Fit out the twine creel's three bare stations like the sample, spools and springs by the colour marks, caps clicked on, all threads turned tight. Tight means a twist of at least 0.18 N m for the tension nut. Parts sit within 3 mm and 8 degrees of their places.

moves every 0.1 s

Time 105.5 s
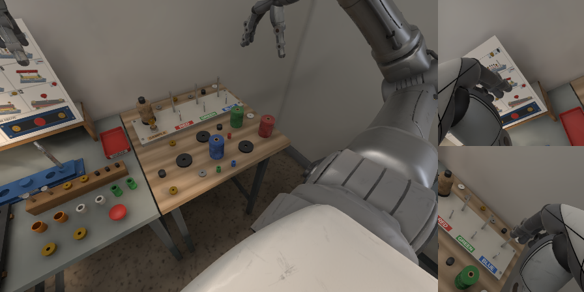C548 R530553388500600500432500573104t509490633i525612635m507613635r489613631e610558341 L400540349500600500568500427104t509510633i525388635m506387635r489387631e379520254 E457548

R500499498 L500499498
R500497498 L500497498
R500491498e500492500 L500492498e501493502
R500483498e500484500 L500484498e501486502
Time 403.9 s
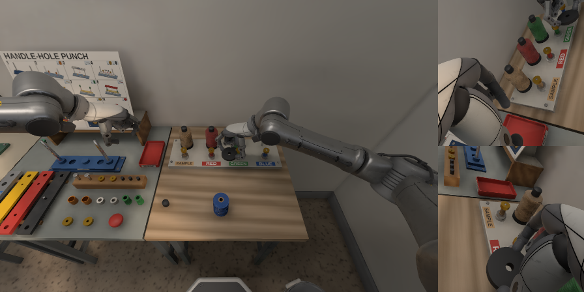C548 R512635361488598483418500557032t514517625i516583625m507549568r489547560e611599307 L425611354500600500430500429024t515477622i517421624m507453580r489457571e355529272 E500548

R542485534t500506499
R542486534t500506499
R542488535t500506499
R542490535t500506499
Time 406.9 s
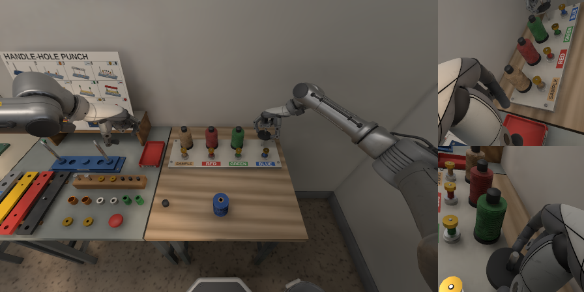C548 R549646393481594472418500557032t514517625i516582625m507549568r489547560e610591312 L425611354500600500430500429024t515477622i517421624m507453580r489457571e354529272 E500548

R500532499t499506499
R500528499t499506499
R500522499t499507499
R500514499t499507499
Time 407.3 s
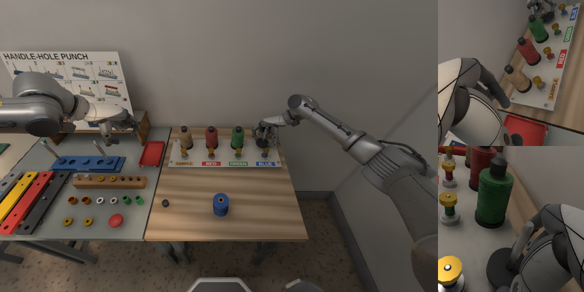C548 R549657393481594472418500557033t514517625i516582625m507549568r489547560e606597312 L425611354500600500430500429024t515477622i517421624m507453580r489457571e354529272 E500548

R500508498t499505500i500497500
R500502499t500502500i500499500
R500498499t500499500i500500501
R500497499t500499501i500500501
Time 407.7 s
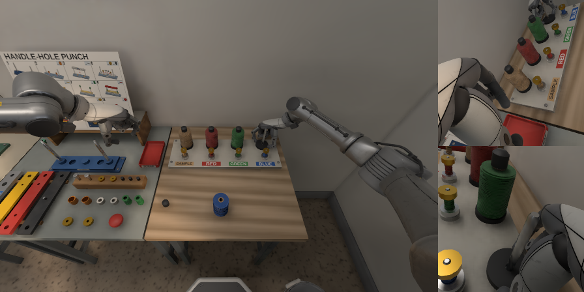C548 R549660393481594473418500557034t514516625i516583625m507549568r489547560e605597312 L425611354500600500430500429024t515477622i517421624m507453580r489457571e354529272 E500548

R501496499t500499501i500501501
R501496499t499499502i500501501
Rt499498503i500503503
Rt499496504i500505505m500499504r500499503
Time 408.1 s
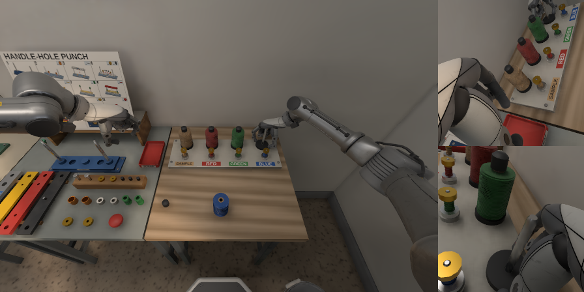C548 R549659393481594473418500557037t513514627i516585627m507549568r489547560e605597312 L425611354500600500430500429024t515477622i517421624m507453580r489457571e354529272 E500548

Ri500505504m500499506r500499505
Rm500500506r500499506
R501496498m500500507r500499506
R501487498t500498500m500500506r500499505
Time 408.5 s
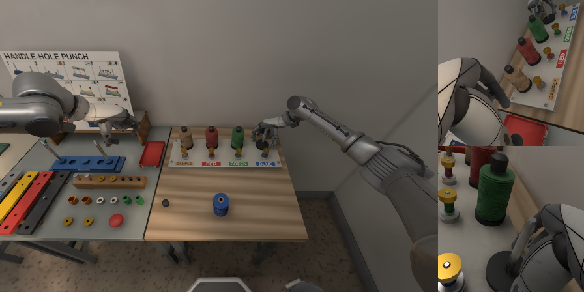C548 R549658393481594473418500557041t513512630i516590631m507548575r489545567e606597312 L425611354500600500430500429024t515477622i517421624m507453580r489457571e355529272 E500548

R501474499m500499505r500498504
R501460499e510481504
R499453498
R497454494500499500500r500500501
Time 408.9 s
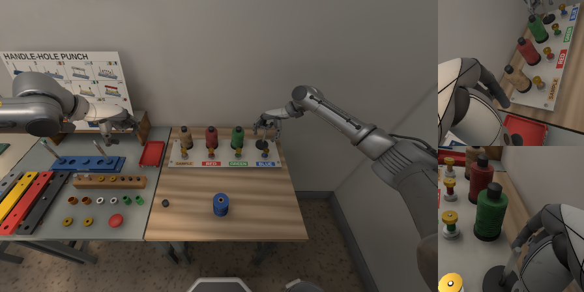C548 R549644393481594473418500557041t513511630i516590631m507547580r489543571e611590312 L425611354500600500430500429024t515477622i517421624m507453580r489457571e354529272 E500548

R493459488500497500500
R488466479501494500500
R482472470502491500500
R476479461502488500500
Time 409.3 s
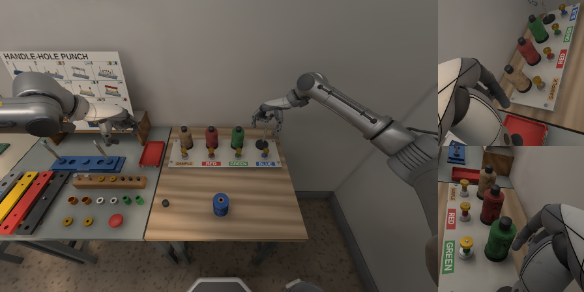C548 R544630385484595474414499551041t513511630i516590631m507547580r489544572e616586310 L425611354500600500430500429024t515477622i517421624m507453580r489457571e354529272 E500548

R472485455502486500500
R470491453503486500500e506501495
R469496452503486500500e504502496
R469500451503485500500
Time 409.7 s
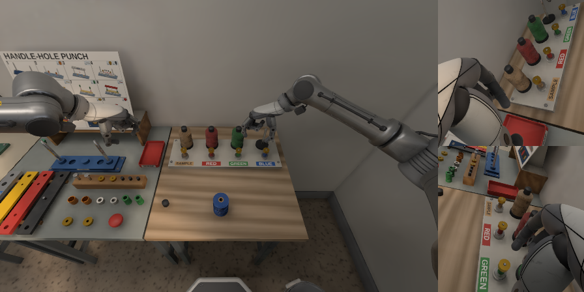C548 R534626370489596476407498536041t512511630i516590631m507547580r489544572e620585307 L425611354500600500430500429024t515477622i517421624m507453580r489457571e355529272 E500548

R469502451502485500500
R470505451502485500500
R470508452503485500500
R470510452503486499500
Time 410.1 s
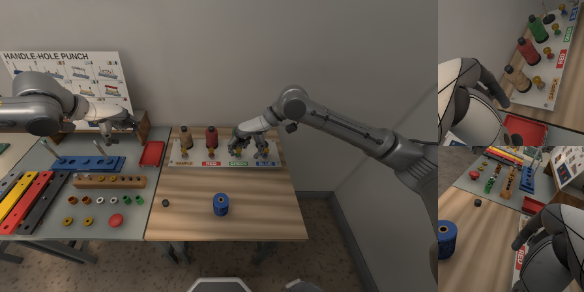C548 R520628348495598479401498513041t512511630i516590631m507547580r489544572e618589307 L425611354500600500430500429024t515477622i517421624m507453580r489457571e355529272 E500548

R470511453503486499500
R470514453503486500500
R472516455503487500500
R475518459502488500500
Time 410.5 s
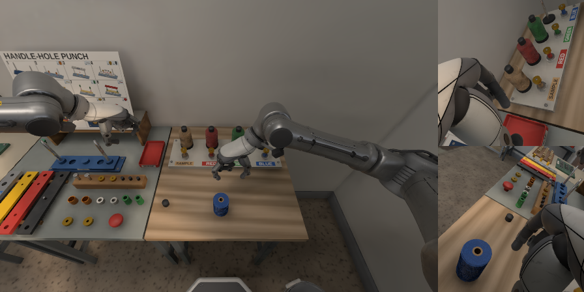C548 R508633329500599483400499494041t513511630i516590631m507547580r489544572e613595308 L425611354500600500430500429024t515477622i517421624m507453580r489457571e355529272 E500548

R480518466502490500500
R487518477502493500500
R493515486501496500500
R498508493
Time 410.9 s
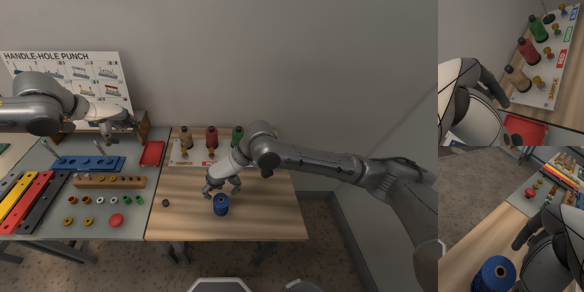C548 R502640320503599486401500483041t513511630i516590631m507547580r489544572e608601308 L425611354500600500430500429024t515477622i517421624m507453580r489457571e355529272 E500548

hold
R501499499
hold
R501501499
R501506500
